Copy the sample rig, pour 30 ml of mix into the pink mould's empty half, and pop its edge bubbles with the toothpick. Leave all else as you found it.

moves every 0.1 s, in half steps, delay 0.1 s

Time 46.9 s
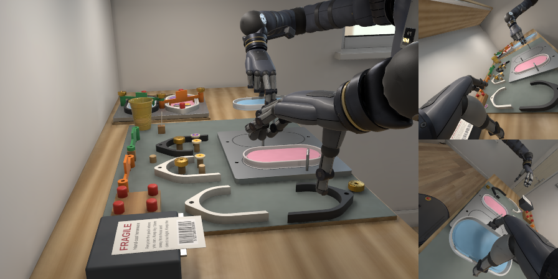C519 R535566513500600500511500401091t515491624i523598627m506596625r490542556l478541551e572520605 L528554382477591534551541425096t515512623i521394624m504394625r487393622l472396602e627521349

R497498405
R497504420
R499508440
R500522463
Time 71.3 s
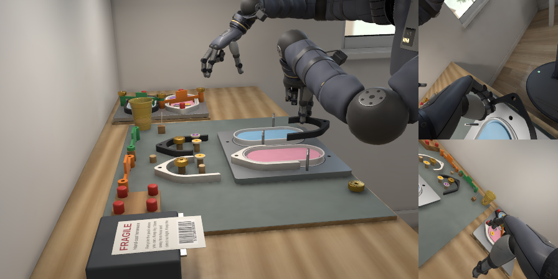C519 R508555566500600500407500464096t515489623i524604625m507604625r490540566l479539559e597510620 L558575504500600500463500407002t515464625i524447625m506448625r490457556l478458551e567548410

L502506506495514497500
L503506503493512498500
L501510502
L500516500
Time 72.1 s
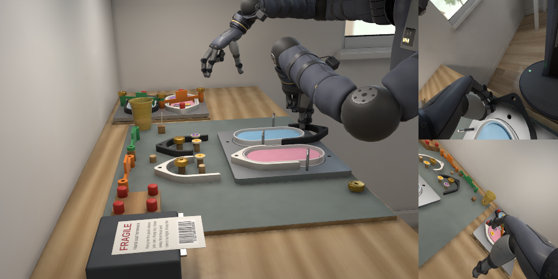C519 R508555566500600500407500464096t515489623i524604625m507604625r490540566l479539559e597510620 L559581505501600495453496412002t515464625i524447625m506448625r490457556l478458551e566548415

hold
Lt500486495i499505498m500506497
Lt500495499i500502499m500502499
Lt500501500i500499500m500499500
Lt500502500i500498500m500498500
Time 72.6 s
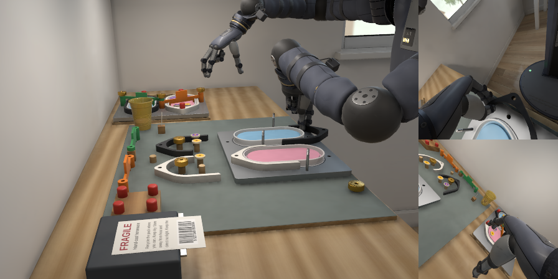C519 R508555566500600500407500464096t515489623i524604625m507604625r490540566l479539559e597510620 L559581505501600495454496411002t516465625i524447625m506448625r490457556l478458551e566549414

Lt500503500i500496500m500496500
Lt500504499i500495500m500495500
Lt500507499i501490500m500489500r500502504l501502502
Lt500503499i500490500r500501504l501502505
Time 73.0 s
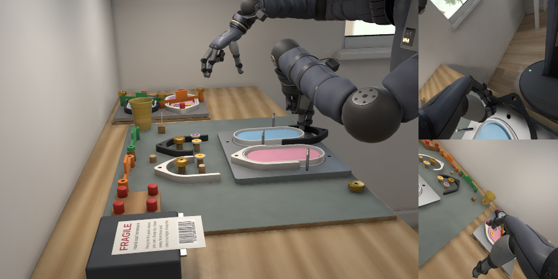C519 R508555566500600500407500464096t515489623i524604625m507604625r490540566l479539559e597510620 L559581505501600495454496411011t516469625i524443625m506444625r490457556l478458551e566549414

Li500491500m500492501r500502507l500501504
Lt500498500i499494500m501495501l500501503
Li499497500r500499503l500500502
Li500502500r500500502
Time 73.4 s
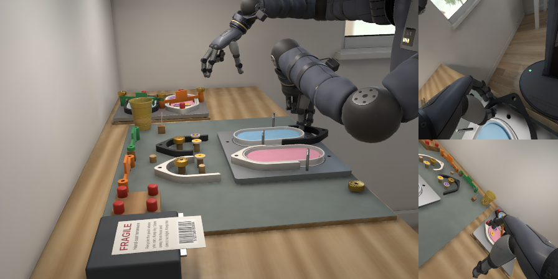C519 R508555566500600500407500464096t515489623i524604625m507604625r490540566l479539559e597510620 L559581505501600495454496411022t516471624i523432625m506436625r490460563l478461556e566549414

L503498500i500504501r500500502l501500502
L502486499l501501502
L500472500t499506500i500497500m500493500r500500502l500500502e489482499
L502474499500504500500t499507500i500494500m500495500l500500501
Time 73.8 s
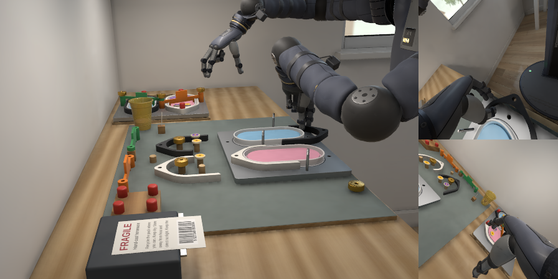C519 R508555566500600500407500464096t515489623i524604625m507604625r490540566l479539559e597510620 L559579505501600495454496411022t515470624i523435626m507433626r490459565l479461559e566548414

L505484496498506501500
L506492495498510504500t500503500i500497500
L506494495497514505500
L506496495497514505500
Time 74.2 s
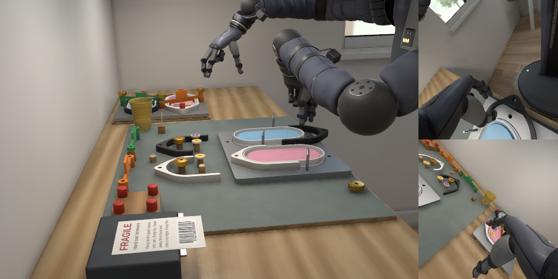C519 R508555566500600500407500464096t515489623i524604625m507604625r490540566l479539559e597510620 L560576504499600494449494414033t515477624i523429626m507428625r490459566l478461559e564545414

L506498495497516505500
L515498490495530510500
L522498483492546515500
L527496479489558520500
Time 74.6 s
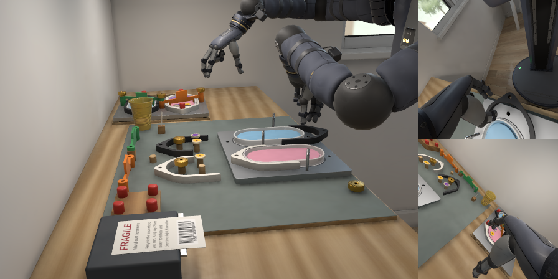C519 R508555566500600500407500464096t515489623i524604625m507604625r490540566l479539559e597510620 L562576502491599491434488426034t515477625i523429626m507428625r490459566l478461559e563543416

L530496477489562520500
L529496475487560519500
L526498478489556518500
L518498484492542515500
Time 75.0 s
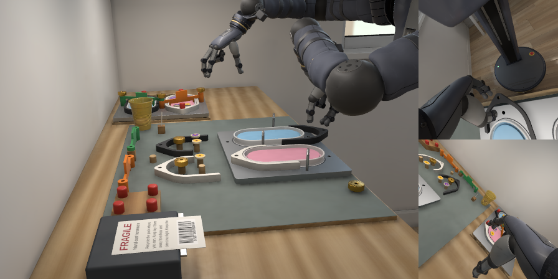C519 R508555566500600500407500464096t515489623i524604625m507604625r490540566l479539559e597510620 L567575497472596491412471463034t515477625i523429626m507428625r490459566l478461559e560538419

L512498490495526510500
L508500493497518505500
L508502493495516504500
L506506495495514504500
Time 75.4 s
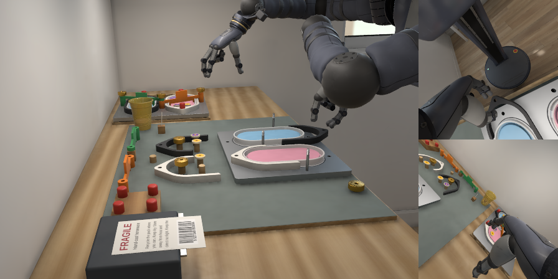C519 R508555566500600500407500464096t515489623i524604625m507604625r490540566l479539559e597510620 L569575495464593494409463482034t515477625i523429626m507428625r490459566l478461559e559535421

L505510493498512504500
L502518496
L497524497
L487518498
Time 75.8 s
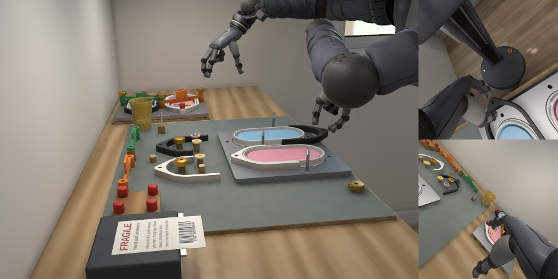C519 R508555566500600500407500464096t515489623i524604625m507604625r490540566l479539559e597510620 L570578494461592496409461489034t515477625i523429626m507428625r490459566l478461559e559536421

L480508496
L476502497
L475500498
L473500497
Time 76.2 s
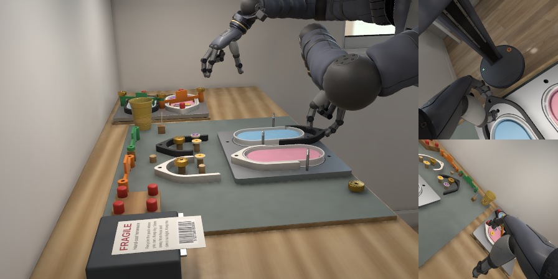C519 R508555566500600500407500464096t515489623i524604625m507604625r490540566l479539559e597510620 L566579494461592496408461489034t515477625i523429626m507428625r490459566l478461559e559536420

L475500495
L475500495
L478500496
L486500499
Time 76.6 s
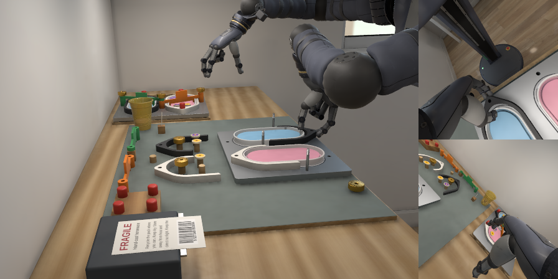C519 R508555566500600500407500464096t515489623i524604625m507604625r490540566l479539559e597510620 L560579493462592496408461489034t515477625i523429626m507428625r490459566l478461559e559535419

hold
hold
Li500503499
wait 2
Li500504500
hold
R499500496500502500500t500503501i500494501m500496500 L500496500i499505499
R494504481498508501500t500511501i500486501m500488500 L504474499i499505499
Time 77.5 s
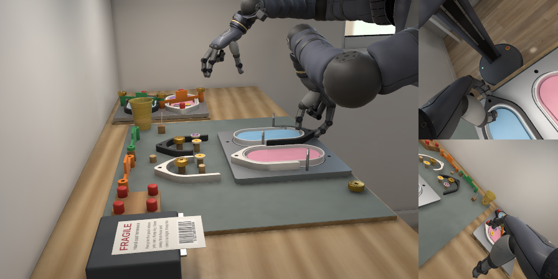C519 R508554566500600500407500464096t515489623i524604625m507604625r490540566l479539559e597510620 L559579493462592496408461489035t515478625i524427626m507428625r490459566l478461559e559534419

R489508459496514501500t500511501i500487500m500488500 L509452498i499505499e490470501
R484512432494526502500t500511500i500490499m500488500 L505442490502496499500i500499500e486446483
R477516409491534502500t500510500i500490500m500488500 L496442474506488498500e491446465
R473518399490538504500t500511500i500488500m500488500e421522457 L485458449512474495500
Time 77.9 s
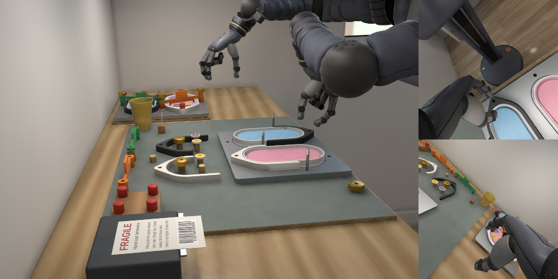C519 R506556558499600497403498474074t515501625i523589625m507591625r490540566l479539559e591512617 L560571493462592496409461488033t515478625i523431625m507428625r490459566l478461559e557528418

R472520397490540504500t500511500i500488500m500488500e417526447 L477478425518462490500
R472518397490540504500t500509500i500488500m500488500e415526439 L473488404522454489500
R475518397490540504500t500509500i500488500m500488500 L469490394523450490500
R475516397491540505500t500510500i500489500m500488500 L470490391524448488500e581528377
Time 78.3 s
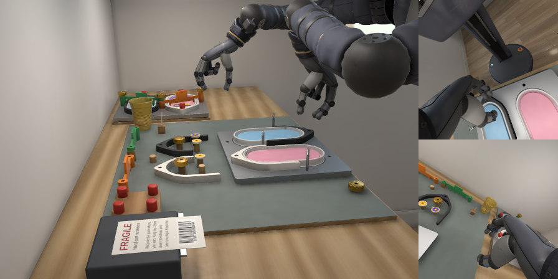C519 R499560536495599490400495503046t515514625i523574625m507576625r490540566l479539559e573517606 L556564478468595498413470461034t515478625i524429625m507428625r490459566l478461559e562526398

R475518397490540504500t500510500i500494500m500495500 L468488393524448488500
R473520399490540504500t500511500i500496500m500495500 L467490391522448489500
R473520399490538504500t500504499i500497499m500497499 L467490391523448490500
R476520399490538504500t500503500i500499500m500498500 L470490391523448490500
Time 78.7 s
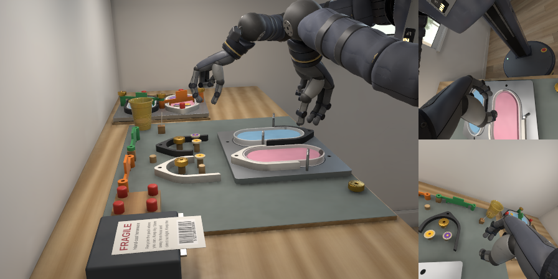C519 R493564513488598486406493533024t515526625i523564626m507565625r490540566l479539559e556524586 L549562455476597504434487426034t515478625i524429625m507428625r490459566l478461559e581530372

R476518399490540504500t500503499i500499500m500499500e455520378 L470490391525448489500
R473518399490540504500t501509498i500497499m500497499r500500498l500501499e464514373 L468488393525448489500
R473518399491538505500t500502500i500499500m500499500r500501500l501500500e475514371 L467488391522448489500
R476520399491538505500i500502500m500501500r500500501e487512366 L470490391522448489500
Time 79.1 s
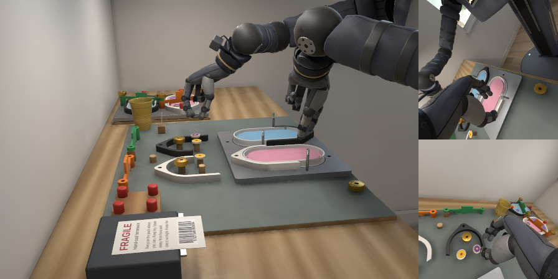C519 R487568491481597483419495559016t515531624i523561625m507562625r490540566l478539559e546529560 L542560432480597514467507406034t515478625i524429625m507428625r490459566l478461559e602528357

R475518400490538504500r500500501l500500501e497506362 L470490391525448489500
R477516409490536504500m500501500e508500369 L470490391523446490500
R482516421493532504500e514486382 L470490391522446489500
R487520442494522502500e512478410 L471488393522448489500
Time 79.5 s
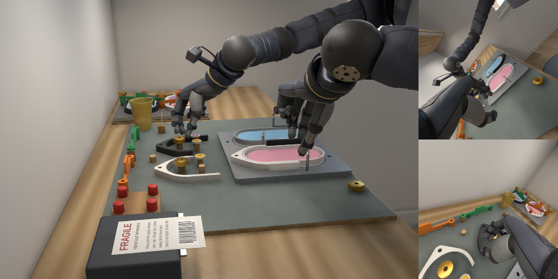C519 R481572470474595482439498579017t515531624i523563625m507563625r490540566l478539560e545531531 L536557408481595524507525404034t515478625i524429625m507428625r490459566l478461559e618523351

R491522465496514501500e511484443 L472490397523450490500
R494512487e505488475 L475492416519458491500
R497504497e502496493 L483494438513468494500
R498500501 L490496464507480496500
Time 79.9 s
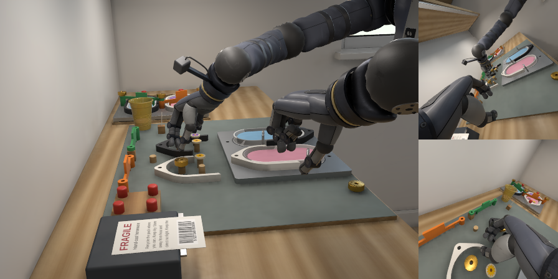C519 R479576461471594483449500586017t515531624i523563625m507563625r490540566l478539560e547527517 L529555387478592532543538418034t515478625i524429625m507428625r490459566l478461559e625519349

L494498481503490497500
hold
L499500498500500500500
hold
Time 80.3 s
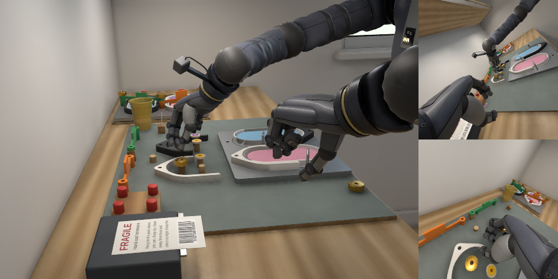C519 R479576461471594483449500586017t515531624i523563625m507563625r490540566l478539560e547527516 L528555381477591533552540424034t515478625i524429625m507428625r490459566l478461559e627519349

hold
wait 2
R500518500e501500502
R501536502e500502497
R501540502e505510496
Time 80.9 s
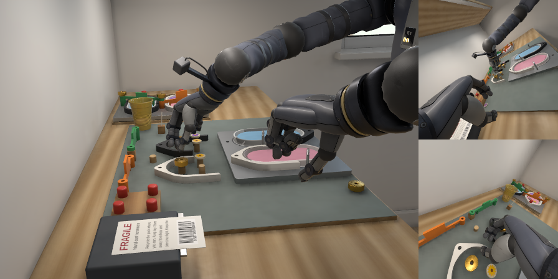C519 R479578461471594483449500586017t515531624i523563625m507563625r490540566l478539560e547527516 L528555381477591534551540424034t515478625i524429625m507428625r490459566l478461559e626519349

R500536500e507512496
R502522499498500501500
L501500502
R502504499500500500500
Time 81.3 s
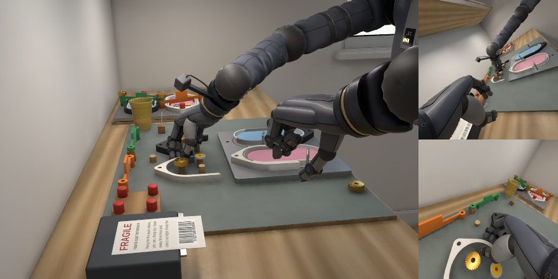C519 R479585461470594483449500586017t515531624i523563625m507563624r490540566l478539560e548529516 L528555381477591533551540424034t515478625i524429625m507428625r490459566l478461559e626519349

R500504500t500505500i500497500m500497501
Ri500496500m500496501
Rt500505500i500496500
Rt500505500i500496500m499495500
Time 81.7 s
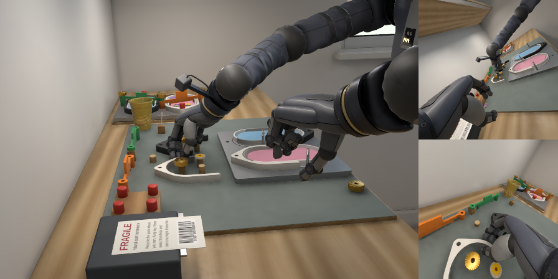C519 R479584462470594483449499586012t515534625i523561625m507561625r490540566l478539560e548529516 L528555381477591533551540424034t515478625i524429625m507428625r490459566l478461559e627519349

Rt500505500i500496500m499495500
Rt500505500i500496500m500494500
Rt500501500i500495500
Ri500501500m500493499
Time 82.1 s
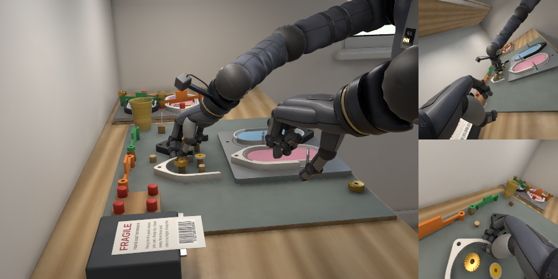C519 R479584462470594483449499586005t515538625i524557626m507559626r490540566l478539560e548529516 L528555382477591533551540424034t515478625i524429625m507428625r490459566l478461559e627519349

Ri500501499m499493499
Rm499493499
Rt500510497i499494499m499495498r500500499l501500499
Rt501518493i498490497m499491495r500500497l501500497
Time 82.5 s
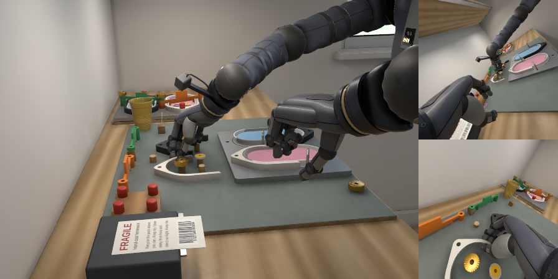C519 R479584462470594483449499586005t515538625i524557625m507557627r490540566l478539560e548529516 L528554382477591533551540424034t515478625i524429625m507428625r490459566l478461559e627519349

Rt502524490i498487496m499488493
Rt502522491r500500497l501500497
Rr500500497l501500498
Ri496488495r500500497l501500498
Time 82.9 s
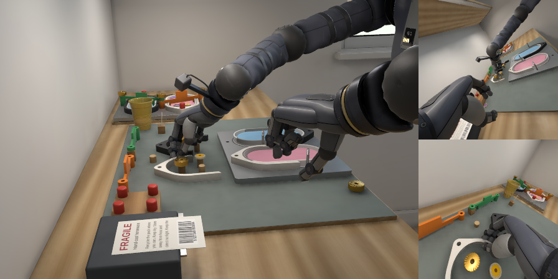C519 R479584462470594483449499586000t515541624i525556626m507556625r490540563l479539557e548529516 L528555382477591533551540424034t515478625i524429625m507428625r490459566l478461559e627519349

Rr500500497l500500498
R502500496
R502472496r500501497l500500498
R500440500500500500500
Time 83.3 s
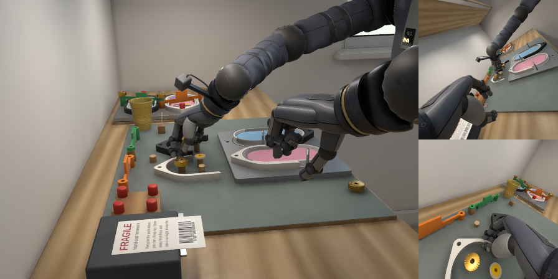C519 R479584462470594483449500586000t515540624i523556626m507556625r490540560l479539554e548529516 L528555381477591533551540424034t515478625i524429625m507428625r490459566l478461559e627519348

R504420502t502515495i499491497m498492497r500501498l500501498
R511424501500498500500t502516494m498492496e486456520
R520446499500480500500t503519493i498490496m499491496r499501499e482466540
R528472499500462500500t503522491i497489496m500490495l500501499e481486564 L500500500
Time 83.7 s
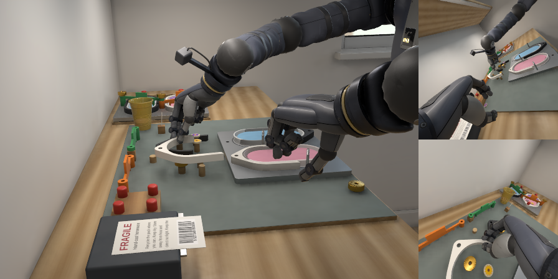C519 R480570461470594483449500586001t515539625i524555626m506556626r490541557l479540552e545522519 L528555381477591533551540424034t515478625i524429625m507428625r490459566l478461559e627519349

R543490497500450500500i497489495r500501499e484500577
R551496495500442500500r500501499l500501499e488500581
R560498493500434500500r500501499
R563500490499430498500
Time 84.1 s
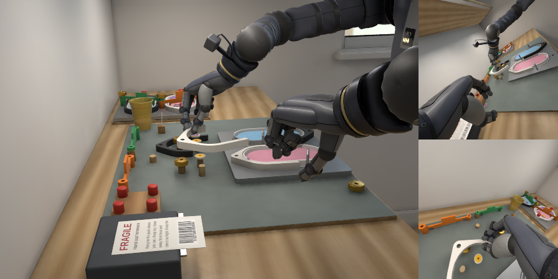C519 R489566460477594474423499563001t515540625i523555625m507556625r490542556l478541551e542520534 L528555381477591534551540424034t515478625i524429625m507428625r490459566l478461559e627519349

R566500491499428498500
R566500491500428500500e505496573
R565500489500428500500e505488564
R563500488499428498500
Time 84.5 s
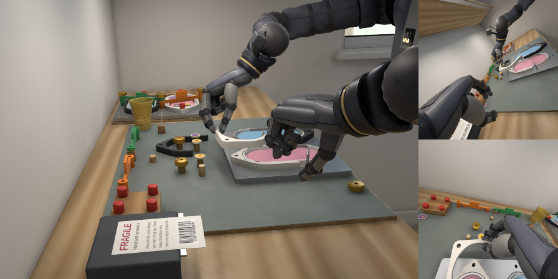C519 R503566458494594466401499515001t515540625i523555625m507556625r490543556l478542551e542521551 L528555381477591534551540424034t515478625i524429625m507428625r490459566l478461559e627519349

R563498488499428498500
R563498488499426498500
R563500488500426500500e504484526
R563500488500428500500e502482517
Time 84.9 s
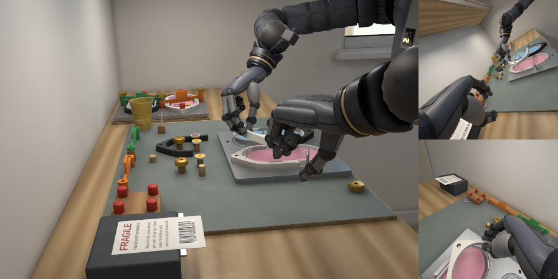C519 R518566455512594468408499462001t515540625i523555625m507556625r490543556l478542551e544519561 L528555381477591534551540424034t515478625i524429625m507428625r490459566l478461559e627519349

R563498485499428498500e498484501
R563498485499428498500t504522491r500501500
R563498485500428500500
R566500485500428500500
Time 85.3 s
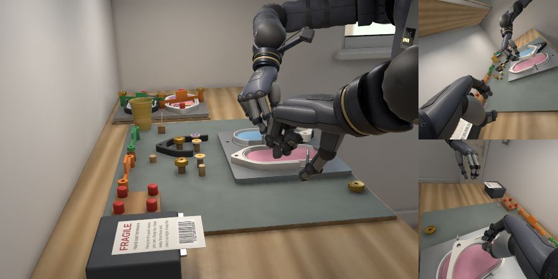C519 R534566452528594481446499416001t515540625i523555625m507556625r490543556l478542551e544516561 L528555381477591533551540424034t515478625i524429625m507428625r490459566l478461559e627519349

R568500484500428500500
R568500484500428500500t504519492i498490496m499492496
R568500484500426500500t504517494i498491497m499493497
R566500485500428500500t503516494
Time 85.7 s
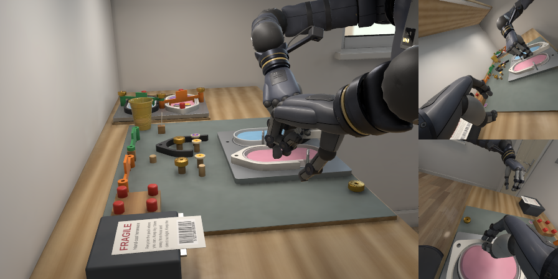C519 R547566450534594496489499401001t515540625i523555625m507556625r490543556l478542551e543520555 L528555381477591533551540424034t515478625i524429625m507428625r490459566l478461559e627519349

R560500487500436500500
R552504490500444500500e500508442
R542514490500456500500e502508451
R532524494502468499500e504512462
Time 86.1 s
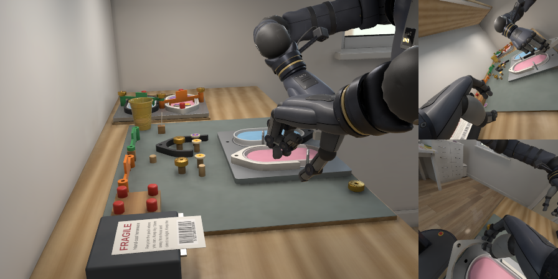C519 R560567447532594512537499407001t515539625i523555626m507556625r490543556l478542551e543524542 L528555381477591533551540424034t515478625i524429625m507428625r490459566l478461559e627519349

R517538498502484499500
R506542500500494500500
R501528502
hold
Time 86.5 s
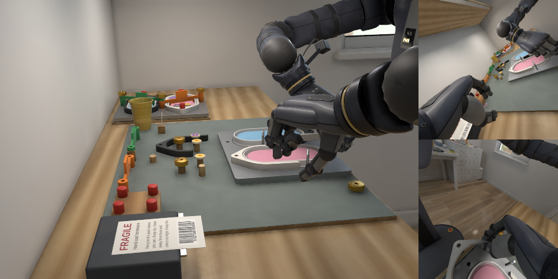C519 R565574447530594517551499414001t515539625i523555626m507556625r490543556l478542551e544528536 L528555381477591533551540424034t515478625i524429625m507428625r490459566l478461559e627519349

hold
R500500500
hold
hold
R500502500506504500500
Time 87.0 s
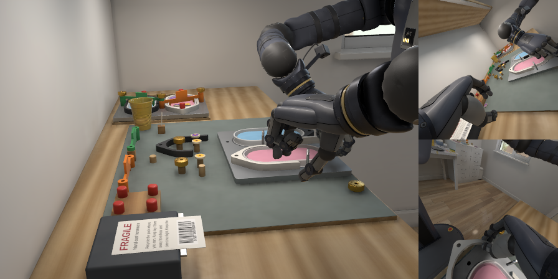C519 R565575447530594517551499414001t515539625i523555626m507556625r490543556l478542551e544528536 L528555381477591533551540424034t515478625i524429625m507428625r490459566l478461559e627519349

R497506500511506501500
R497506500511506501500i498490496m499494498
R498506501511506501500
hold
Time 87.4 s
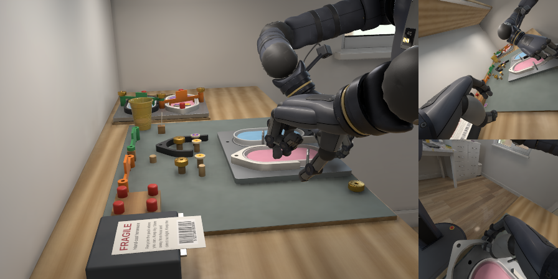C519 R564576447531593522547505412001t515539625i523555626m507556626r490543556l478542551e544527535 L528555381477591534551540424034t515478625i524429625m507428625r490459566l478461559e627519349

hold
hold
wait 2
R500508500500502500500
R500518500
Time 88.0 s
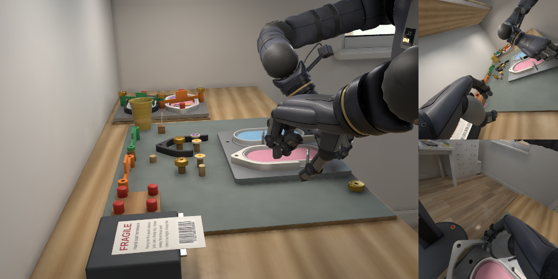C519 R564577447531592523546507412001t515539625i523555626m506556626r490543556l478542551e544527534 L528555381477591533551540424034t515478625i524429625m507428625r490459566l478461559e627519349

R500522500500502503500
R500518500
R501510502
hold
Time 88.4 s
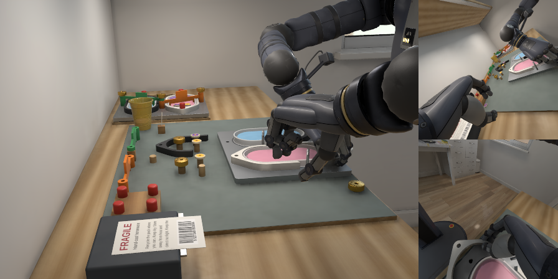C519 R564581447530593523545507411001t515539625i523555626m506556626r490543556l478542551e544529534 L528555381477591533551540424034t515478625i524429625m507428625r490459566l478461559e627519349

Rt504518493i498489495m500493497
Rt504520492i498488495
Rt503516494i498491496m499494497
Rt501506498i499497499m499498499
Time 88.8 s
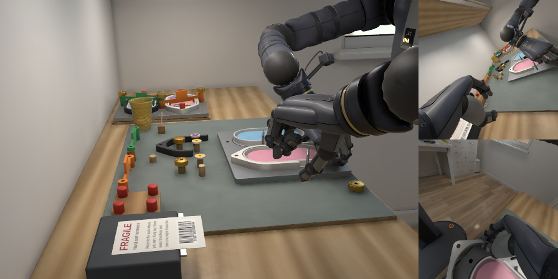C519 R564581447530593523545507411001t515539625i524554625m507556626r490543556l478542551e544529535 L528555381477591533551540424034t515478625i524429625m507428625r490459566l478461559e627519349

Rt500499500i499501500m500501500
R498502501t500498500i500503500m500502500
Rt500497500i500504500m500504500
R500502500500502500500t500497500i500505500m500505501
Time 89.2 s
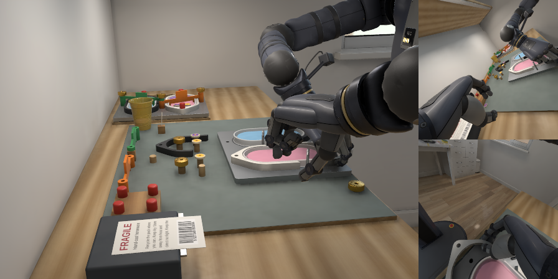C519 R564581447530593523545507411005t515537625i524557625m506557625r490543556l478542551e544529535 L528555381477591533551540424034t515478625i524429625m507428625r490459566l478461559e627519349

Rt500493499i500506500m500509500r500498503l500499504
Rt500495500i500504500m500509501r500499503l500499503
Rm500509501r500498506l501498505
Rr500499504l500500503
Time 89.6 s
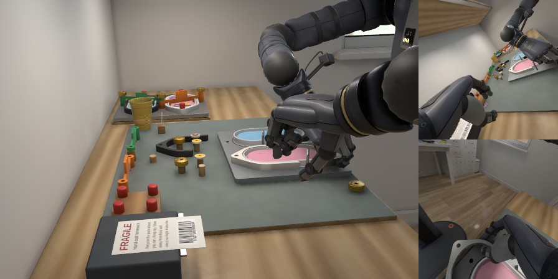C519 R564581447530593523544507411017t515531625i524563625m506563624r490542559l478541554e544529535 L528555381477591533551540424034t515478625i524429625m507428625r490459566l478461559e627519349

Rm500505502l500500503
Rr500500502l500500503
R500498500r500500502l500500502
R500486500r500500502l501500501
R501472502500498500500t500496500i500505500m500507502r500500502l501500501e494480500
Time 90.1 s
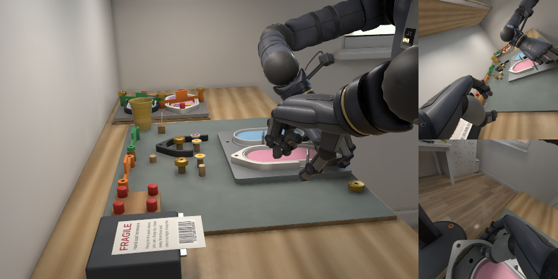C519 R564581447530593522544507411019t515530625i524563625m506565625r490541563l478540558e544529535 L528555381477591533551540424034t515478625i524429625m507428625r490459566l478461559e627519349

R503474503498496501500t500492499i500509500m500506500
R504484505500492503500m500503499l500499501
R504492505498488504500i500504500m500500499r500499501
R505494503498486504500
